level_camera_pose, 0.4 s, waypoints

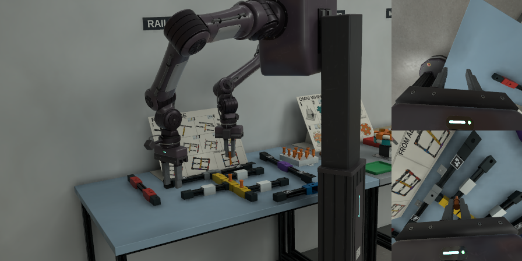R 116 492 1772, 0 100 0, 94 0 -33, 14. L -100 451 1326, 0 100 0, -70 0 72, 44. Base. Camera 602, -1 21 98, 100 6 0
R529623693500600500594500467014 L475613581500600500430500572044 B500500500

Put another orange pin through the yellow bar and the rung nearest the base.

R517628683500600500594500467000
